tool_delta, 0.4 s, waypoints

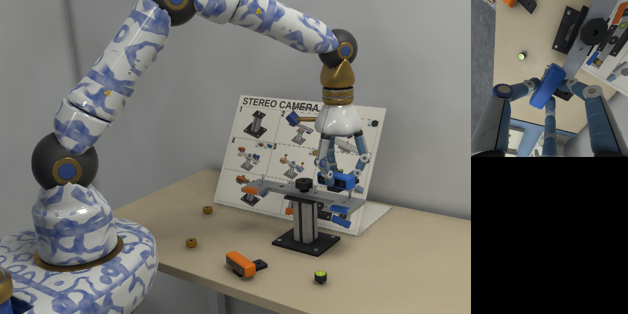R 179 414 1132, -1 100 -1, 74 2 67, 30, tips 0 -26 147, 18 12 146, -18 12 146. Base. Camera 603, -2 30 95, 100 7 0

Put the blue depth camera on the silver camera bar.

R499501508500499501485t500508497i497495498m503495498
